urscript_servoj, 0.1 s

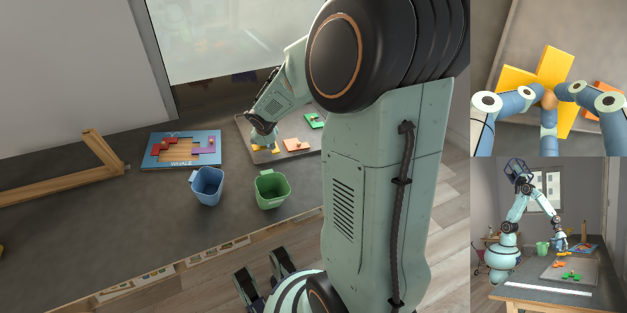R joints 11 15 118 -40 20 133, 464 -155 73, 29 -31 -90, -32 -92 21, 13, tips 0 -14 147, 13 7 146, -13 8 146. Torso joints 152. Base. Camera 50 177 636, 56 -27 -79, -44 -90 0
servoj([0.1887, 0.2634, 2.0535, -0.6941, 0.3419, 2.3136])
rq_move(232)
set_thumb([0.000, -0.014, 0.147])
set_index([0.013, 0.007, 0.146])
set_middle([-0.013, 0.008, 0.146])
set_torso([0.152])
set_base([0.000, 0.000, 0.0000])

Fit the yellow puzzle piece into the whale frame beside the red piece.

servoj([0.1929, 0.2321, 2.0293, -0.5688, 0.3963, 2.1789])
rq_move(255)
set_thumb([0.000, -0.005, 0.143])
set_index([0.003, 0.002, 0.140])
set_middle([-0.003, 0.001, 0.140])
